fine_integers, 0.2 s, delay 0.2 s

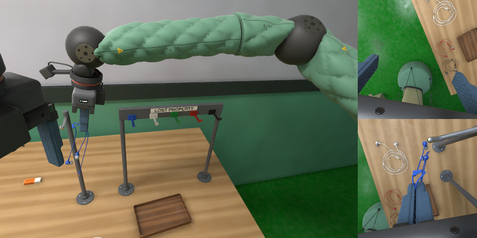R 1010 -98 430, 15 11 -98, 61 -79 0, 1. L 851 164 557, 0 0 -100, 0 -100 0, 110. Camera 628 246 774, 27 -80 -54, -92 -38 9
100969,-9797,43032,-29126,-9912,-2660,54,85067,16358,55721,-31410,-33,17,11000

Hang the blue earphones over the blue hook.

94567,-15703,42073,-29108,-9907,-2602,0,85057,16308,55753,-31402,-29,4,11000
